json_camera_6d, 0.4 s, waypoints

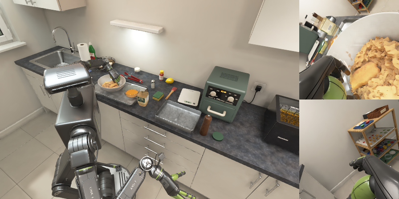R 182 408 768, 88 22 42, 20 62 -76, 96, tips 15 -12 123, 21 106 124, 4 106 126, -13 107 121, -27 101 104. L -324 -160 1573, 16 67 73, -68 -46 57, 32, tips 15 -14 124, 15 -79 125, 7 -44 74, -10 -40 66, -21 -39 59. Base. Camera 911, 1 -77 -63
{"right": {"position": [0.182, 0.408, 0.768], "rotation": [0.426, -0.752, -0.503, 0.200, 0.621, -0.758], "gripper": 0.096, "thumb": [0.015, -0.012, 0.123], "index": [0.021, 0.106, 0.124], "middle": [0.004, 0.106, 0.126], "ring": [-0.013, 0.107, 0.121], "little": [-0.027, 0.101, 0.104]}, "left": {"position": [-0.324, -0.160, 1.573], "rotation": [-0.711, 0.591, -0.381, -0.684, -0.456, 0.570], "gripper": 0.032, "thumb": [0.015, -0.014, 0.124], "index": [0.015, -0.079, 0.125], "middle": [0.007, -0.044, 0.074], "ring": [-0.010, -0.040, 0.066], "little": [-0.021, -0.039, 0.059]}, "base": [0.000, 0.000, 0.000]}

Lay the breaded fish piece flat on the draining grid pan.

{"right": {"position": [0.182, 0.408, 0.768], "rotation": [0.425, -0.752, -0.504, 0.200, 0.622, -0.757], "gripper": 0.096, "thumb": [0.015, -0.013, 0.123], "index": [0.021, 0.106, 0.124], "middle": [0.004, 0.106, 0.125], "ring": [-0.013, 0.106, 0.122], "little": [-0.028, 0.104, 0.102]}, "left": {"position": [-0.350, -0.155, 1.551], "rotation": [-0.782, 0.540, -0.312, -0.598, -0.507, 0.621], "gripper": 0.032, "thumb": [0.015, -0.014, 0.124], "index": [0.015, -0.080, 0.125], "middle": [0.007, -0.044, 0.074], "ring": [-0.010, -0.040, 0.066], "little": [-0.021, -0.039, 0.059]}, "base": [0.000, 0.000, 0.000]}
